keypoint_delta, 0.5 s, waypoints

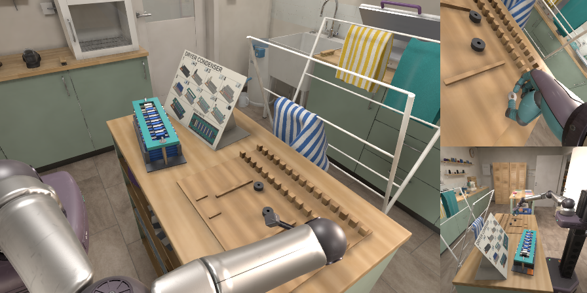R 223 622 393, 0 100 0, 50 0 87, 9, tips 18 30 107, 18 62 108, 6 44 64, -10 42 58, -22 41 52. Base. Camera 639, 0 59 81, 100 0 0

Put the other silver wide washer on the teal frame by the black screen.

R439446575503501509497501493t500503498i501494498m500500500r500500500l500500500 B500500500
